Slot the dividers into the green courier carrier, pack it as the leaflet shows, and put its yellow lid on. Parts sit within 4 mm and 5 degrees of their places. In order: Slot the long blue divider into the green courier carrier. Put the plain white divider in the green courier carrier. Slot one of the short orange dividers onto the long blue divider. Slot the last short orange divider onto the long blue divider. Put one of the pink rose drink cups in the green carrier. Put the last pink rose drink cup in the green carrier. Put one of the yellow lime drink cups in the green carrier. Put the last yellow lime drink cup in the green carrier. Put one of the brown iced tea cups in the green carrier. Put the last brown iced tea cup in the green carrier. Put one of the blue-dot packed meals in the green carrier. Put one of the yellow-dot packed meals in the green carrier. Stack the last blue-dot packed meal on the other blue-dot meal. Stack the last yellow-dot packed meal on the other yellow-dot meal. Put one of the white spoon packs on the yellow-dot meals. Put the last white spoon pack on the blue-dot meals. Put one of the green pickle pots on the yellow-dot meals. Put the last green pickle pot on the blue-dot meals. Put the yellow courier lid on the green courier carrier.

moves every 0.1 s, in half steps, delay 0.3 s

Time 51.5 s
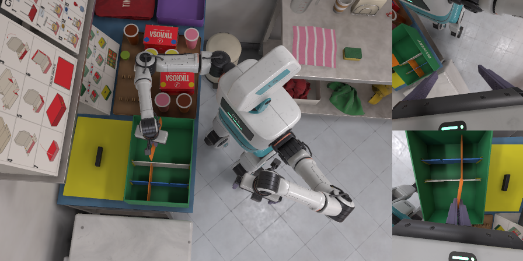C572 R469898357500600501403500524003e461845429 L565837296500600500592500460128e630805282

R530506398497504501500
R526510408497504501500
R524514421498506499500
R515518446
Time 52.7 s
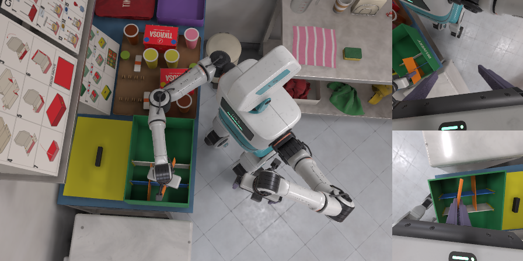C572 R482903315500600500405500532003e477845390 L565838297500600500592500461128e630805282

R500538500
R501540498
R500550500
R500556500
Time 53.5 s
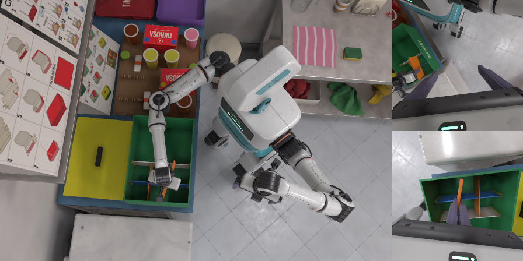C572 R481918315501600500405500532003e476852390 L565838297500600500592500461128e630805282

R503530499499486502500
R505526498500472500500
R507526498500466500500
R506526500500468500500
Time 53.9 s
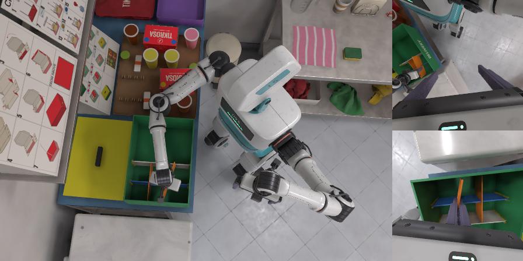C572 R481927315500600500405500530003e476857390 L565838297500600500592500461128e630805282

R504524499500480500500
R500524500
R500528500
R500532500
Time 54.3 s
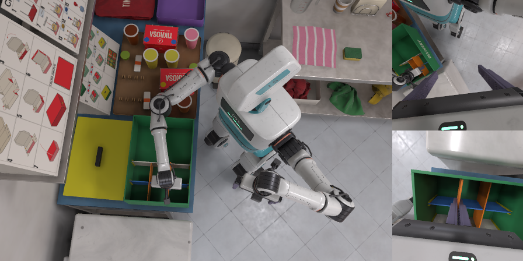C572 R483933315500600500400500507003e476860390 L565838297500600500592500461128e630805282

R500536500
R500540500
R500536500
R500526500500500500511
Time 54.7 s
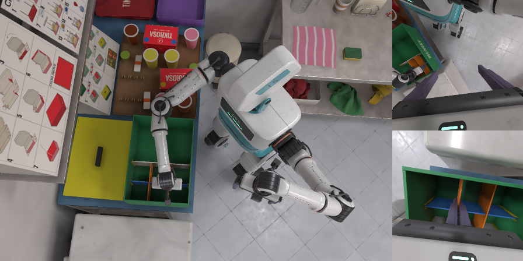C572 R483939315500600501400500506003e477863389 L565838297500600500592500461128e630805282

R500516500
R500508500
hold
hold
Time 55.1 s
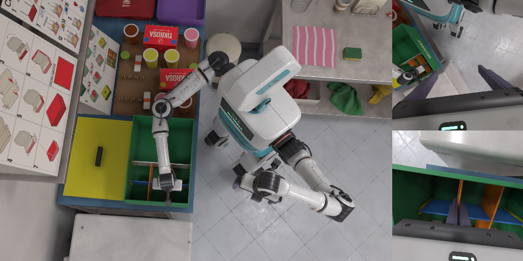C572 R483946315500600501400500506003e478867389 L565838297500600500592500461128e630805282

hold
hold
hold
hold
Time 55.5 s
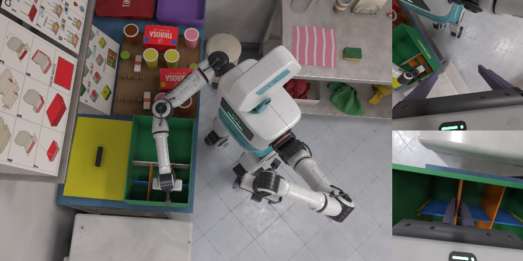C572 R483947315500600501400500506014e478867389 L565838296500600500592500461128e630805282

R501474498
R500446500
R500430500
R499430508500500500521
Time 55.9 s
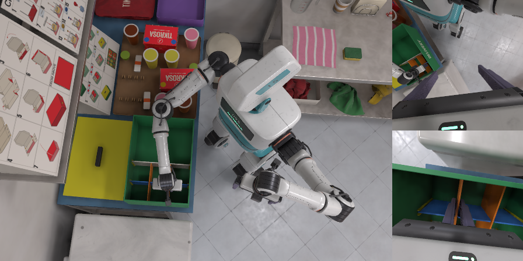C572 R483945315500600501400500506014e478866389 L565838296500600500592500461128e630805282

R495434537498500499500
R492442569496500499537
R491454592496500501500
R493468604496500501529
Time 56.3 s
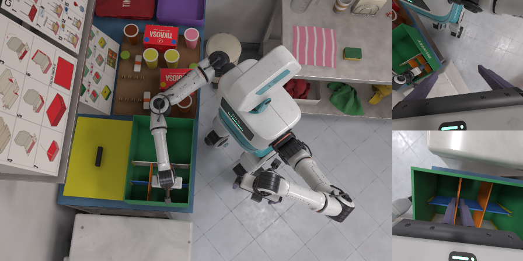C572 R483930318500600499400500506014e474858393 L565838296500600500592500461128e630805282

R493476610
R490480611499500497517
R490482611499500497500
R492484612498500499518
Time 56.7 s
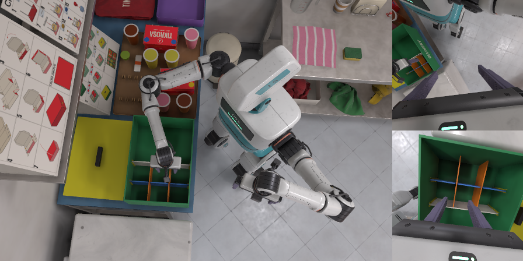C572 R481922337499600495400499506065e465855410 L565838297500600500592500461128e630805282

R492486612496500499500
R490486611496500499500
R490486611498500499500
R492484612498500499500
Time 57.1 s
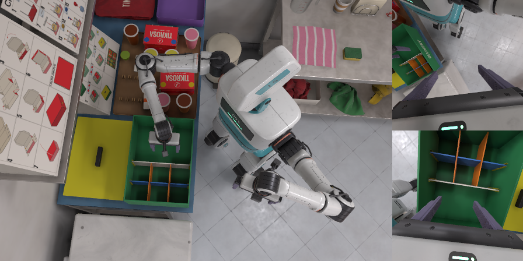C572 R479918364499600492400499506100e460854442 L565838296500600500592500461128e630805282

R492484612498500499500
R490486611498500499500
R488486610498500499500
R486488612498500499500
